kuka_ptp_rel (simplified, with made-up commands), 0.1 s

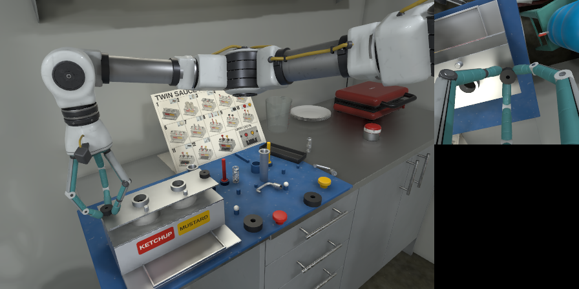R joints 71 43 -60 70 -109 100 -145, 629 -282 154, 0 0 -100, 97 -23 0, 20, tips 0 -15 199, 15 9 198, -14 8 198. Torso joints 498. Base. Camera 381 203 525, 1 -90 -43, -100 2 -6

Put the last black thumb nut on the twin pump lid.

PTP_REL {A1 -0.25, A2 -0.15, A3 0.45, A4 -0.02, A5 -0.34, A6 0.18, A7 6.97}
GRIP(4.7)
SET_thumb({thumb_x 0.0, thumb_y 3.0, thumb_z -1.0})
SET_index({index_x -3.0, index_y -2.0, index_z -1.5})
SET_middle({middle_x 3.5, middle_y -1.6, middle_z -2.0})
